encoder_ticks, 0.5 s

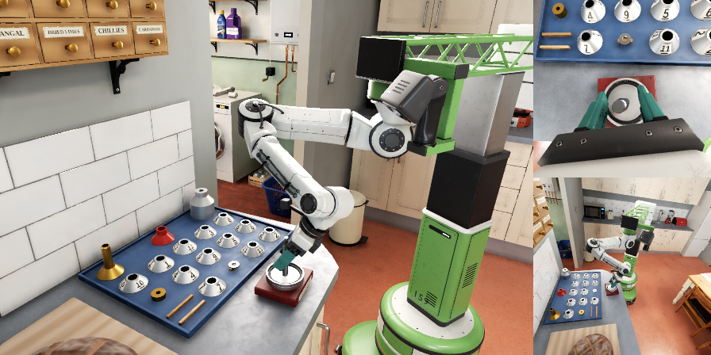R joints 40 97 -112 135 -120 97 146, 663 -5 94, 36 -40 -84, -74 -67 0, 53. Torso joints 503. Base. Camera 1120 692 689, -46 -79 -40, -87 50 1
2501,3147,773,3583,681,3150,3710,53,503,0,0,2048

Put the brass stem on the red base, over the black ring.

2647,3246,846,3497,722,3005,3429,44,503,0,0,2048
